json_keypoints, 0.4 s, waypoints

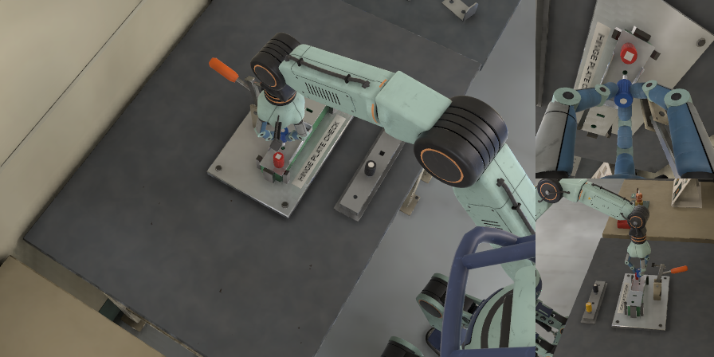R 563 -25 124, 0 0 -100, 100 1 0, 16, tips 0 -17 145, 13 8 144, -13 8 144. Base. Camera 157 486 1314, 28 -31 -91, -80 -59 -4
{"arm": {"points": [562.6, -24.1, 244.3, 545.0, -24.7, 124.2, 580.8, -24.4, 124.3], "thumb": [0.0, -17.2, 144.7], "index": [13.1, 7.6, 144.4], "middle": [-13.2, 7.9, 144.3]}, "base": [0.0, 0.0, 0.000]}

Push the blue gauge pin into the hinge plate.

{"arm": {"points": [567.2, -21.9, 234.1, 554.0, -22.9, 114.3, 575.2, -22.7, 113.9], "thumb": [0.0, -3.2, 137.6], "index": [-4.8, -2.5, 132.5], "middle": [4.7, -2.7, 132.5]}, "base": [-0.2, 0.1, 0.000]}
